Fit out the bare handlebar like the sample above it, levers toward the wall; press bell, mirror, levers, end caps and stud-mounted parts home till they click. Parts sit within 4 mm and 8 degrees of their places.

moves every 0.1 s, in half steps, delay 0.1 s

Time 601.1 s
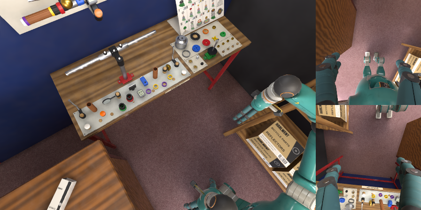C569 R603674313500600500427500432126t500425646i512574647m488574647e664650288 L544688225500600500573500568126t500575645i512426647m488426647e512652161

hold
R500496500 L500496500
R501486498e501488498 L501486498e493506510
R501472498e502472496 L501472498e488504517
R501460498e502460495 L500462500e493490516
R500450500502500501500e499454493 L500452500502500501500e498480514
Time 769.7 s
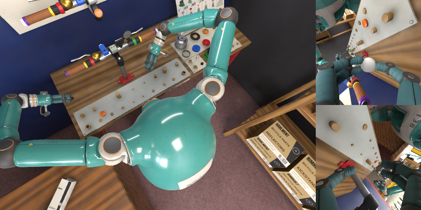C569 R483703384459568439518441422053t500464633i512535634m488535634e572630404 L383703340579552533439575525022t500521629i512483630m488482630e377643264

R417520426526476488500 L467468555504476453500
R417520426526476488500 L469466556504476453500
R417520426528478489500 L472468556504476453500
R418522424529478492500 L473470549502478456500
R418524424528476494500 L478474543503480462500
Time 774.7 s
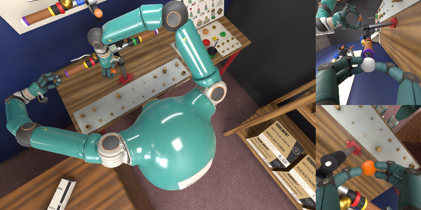C569 R442682371500600500478500402024t500479629i512520631m488520631e513601370 L371689362580499560489598517022t500521629i512483630m488482630e376661281

R529480578500542500500e534502529
R524484560500534500500e527508529
R513490532500520500500t500509496m500493497e516508520
R505498510e505504508
hold
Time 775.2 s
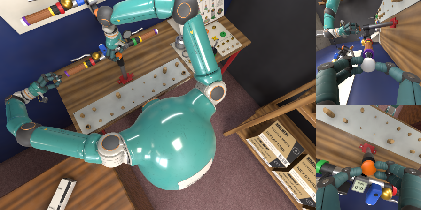C569 R449677388500600499446499416024t500479630i512520631m488520631e522602379 L371689362580499560489598517022t500521629i512483630m488482630e376661281

R498498499
hold
hold
R498512499502500494500t500511494i500490495m500491496 L514502509500502500500t500488494i500511494m500511494
R495522497502500489500t500518490i500484492m500486493 L526502519501504498500t500482491i500515492m500515492
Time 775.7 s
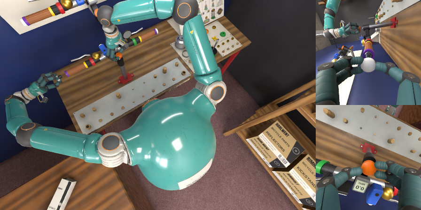C569 R449677389500600500446500416024t500479630i512520631m488520631e522602379 L372689362580499560489598517022t500521629i512483630m488482630e376661281

R495526497t500520488i500483491m500484492 L526500519t500482490i500516492m500516492
R498522499t500521487i500482490m500483491 L522500514t500480489i500517491m500517491
R502512501i500481490 L524500515
Rm500482490 L525500516
Rm500482491 L515500510t500481490i500516492m500516492
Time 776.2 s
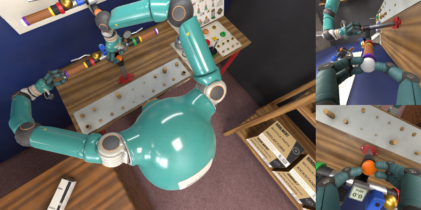C569 R449682388504600500446503416024t500479630i512520631m488520631e518605379 L379689367581498558490598518021t500521629i512483630m488483630e376660281

hold
hold
R500510500 L502500501t500490496i500509497m500508497
R500518500 L500500500t500500499i500501500m500501500
R500526500t500520487i500482490m500483491 Lt500501500i500499500m500499500
R500534500 Lt500502500i500497500m500498500
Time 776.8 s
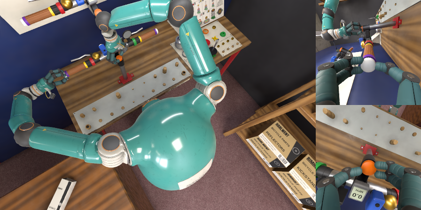C569 R449682388504600501446503416024t500479630i512520631m488520631e518605379 L380689367581498559489598518022t500522629i512483630m488482630e376659281

R500534500499500497500t500522487i500481490m500482490 Lt500503500i500496500m500496500
Lt500507500i500491500m500491500
Rt500524487i500480491m500481491 Lt500508500i500491500m500490500
L496500502t500504500m500493500
Li500497500m500497500
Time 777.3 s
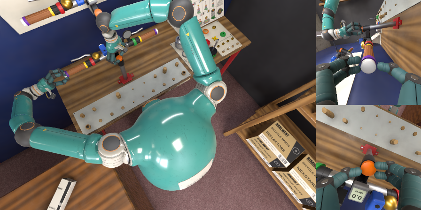C569 R449683388504600501446503416025t500478628i512520630m488519629e518605379 L380690367581498558490598518037t500529629i512475630m488475631e376660281

hold
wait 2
L495500504
hold
L495500504
hold
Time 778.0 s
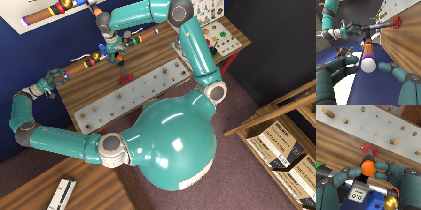C569 R449683388504600501446503416025t500478628i512520630m488519629e518605379 L380689367581498558490598518041t500530629i512472630m488472631e376660282

hold
hold
R499510502 L483502494
R499490502 L469508485
R500488500 L471526489e506522520
L486540500
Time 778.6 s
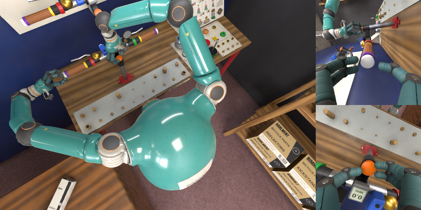C569 R449682388505600500446503416024t500479630i512520631m488520631e518605379 L376690366581498558490598517041t500530629i512472630m488472631e377661282

Rt500521486i500481489m500482489 L503530507
Rt500518488i500483490m500484491 L514514509
Rt500516489i500485491m500486491 L520502513
Rt500515490m500487492 L525502516
Rt500514491i500487492m500488493 L532504520i500499502
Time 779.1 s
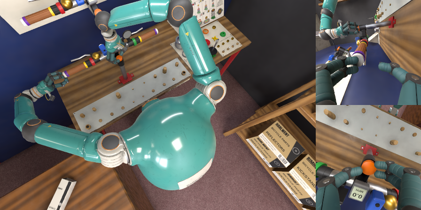C569 R449682388505600501446504416024t500479631i512520632m488520632e518604379 L376695367581498559490598518040t500530629i512473629m488472630e378665285

Ri500488493m500489494 L539506525m500499502
Rt500513491m500490494 L537506524i500497505
Ri500490494m500491495 L534508521i500496507m500498505
Rt500513491 L522508514i500496508m500497506
Rm500492495 L514508509i500495509m500497506
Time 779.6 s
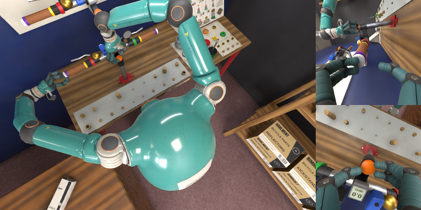C569 R449682388506600501446504416024t500478631i512519632m488518631e518604379 L377695368581496559491598519039t500530629i512474625m488474627e377664285

L514506509i500495508m500497506
Li500495507m500497505
Li500495507
Lm500497504
Rt500510494i500492496m500494497 L519504512t500501500i500493506m500496503
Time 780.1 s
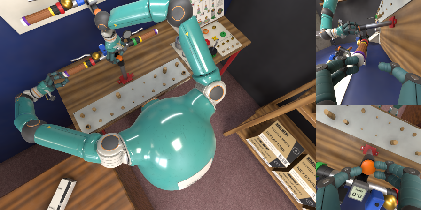C569 R449682388505600501446504416024t500478631i512519632m488518631e518604379 L376696367581497559491598518040t500530629i512473630m488472631e378665285

R502498501t500504498i500497499m500498499 L512504507m500495503
R502500501t500499500i500501500m500501500 L506502502i500492505
Rt500497500i500502500m500502500 L498500496
Rt500496500i500504500m500504500 L492500495m500497501
Rt500495500i500505500m500505500 L493500496m500501498
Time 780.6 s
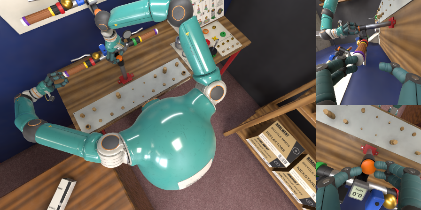C569 R449681388505600501446503416025t500478631i512520632m488519631e518604379 L375696366581497558490598518044t500530629i512470633m488468634e378666286

R500504500t500491499i500511499m500510499 L497502498499500502500i500500499m500503497
Rt500493499i500508499 Li500504496m500503497
Li500505495
Rt500499499
hold
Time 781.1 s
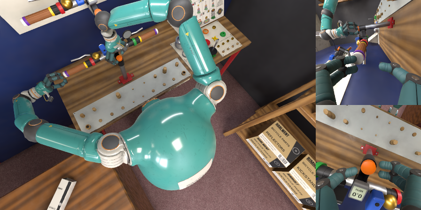C569 R449682388505600501446503416044t500468630i512530631m488529631e518605379 L374696366581498558489598518044t500531629i512469632m488471631e378667286

hold
hold
L501500498
hold
L503500499
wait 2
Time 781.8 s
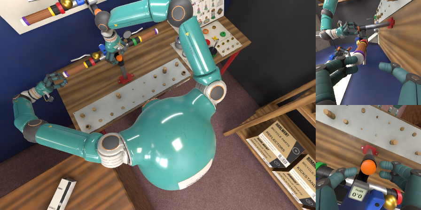C569 R449682388505600501446503416045t500468629i512531631m488530630e518605379 L374696366581498558489598517043t500531629i512470631m488471631e378666286

hold
R501474498 L505504473
R508448495 L514504445
R531440482 L529494428e488450419
R551448471e558470506 L543486425e494444413
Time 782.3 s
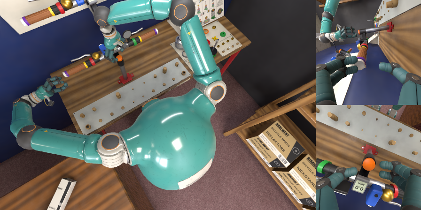C569 R450675387505600501446503416045t500468629i512531631m488530630e519603378 L377696358581498558489598518043t500531629i512470631m488471631e376663279

R556456471e558476509 L543484432e500454422
R546466479e550484508 L535488449
R525486487e526496507 L520496472
hold
R499500502
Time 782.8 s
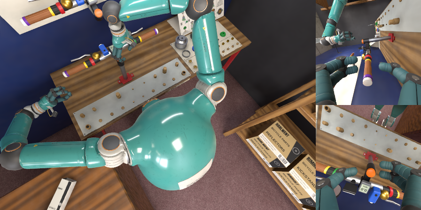C569 R461666381505600501446503416045t500468629i512531631m488530630e532597379 L385693344581498559489598517043t500531629i512470631m488471631e376653261

hold
L500498500
hold
hold
R500500500
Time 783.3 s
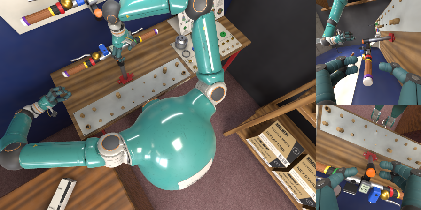C569 R461666382505600500446503416045t500468629i512531631m488530630e532597379 L385693344581498558489598517043t500531629i512470631m488471631e376652261

hold
hold
hold
hold
hold
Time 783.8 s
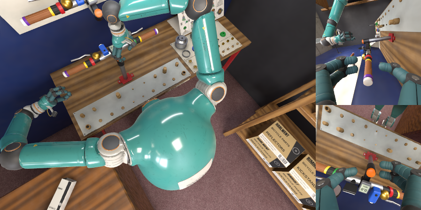C569 R461666382505600500446503416045t500468629i512531631m488530630e532597379 L385693344581498558489598517043t500531629i512470631m488471631e376652261

hold
hold
hold
hold
hold
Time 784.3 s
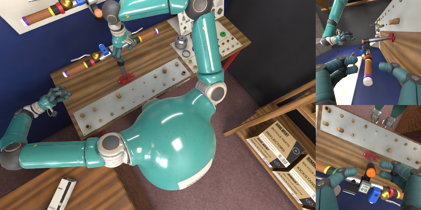C569 R461666382505600500446503416045t500468629i512531631m488530630e532597379 L385693344581498558489598517043t500531629i512470631m488471631e376652261

done
